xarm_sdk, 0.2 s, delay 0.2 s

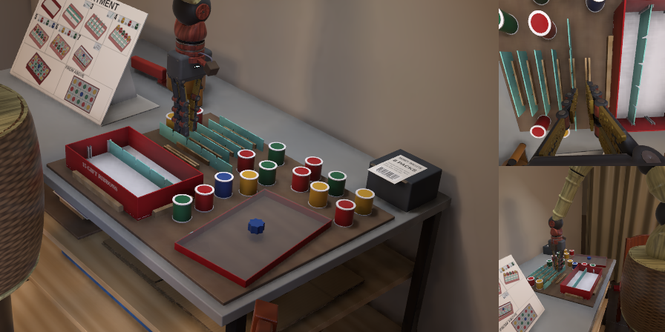R 579 -98 94, -1 0 -100, -99 13 1, 16. Base. Camera -626 -1236 913, 69 54 -49, 64 -76 7
arm.set_servo_cartesian([579.3, -97.7, 94.0, 179.2, -0.1, -97.7])
arm.set_gripper_position(103)
base.move(0.0, 0.0, 0.0)

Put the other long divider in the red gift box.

arm.set_servo_cartesian([600.4, -98.8, 92.3, 179.6, -0.1, -97.7])
base.move(0.1, 0.0, 0.0)
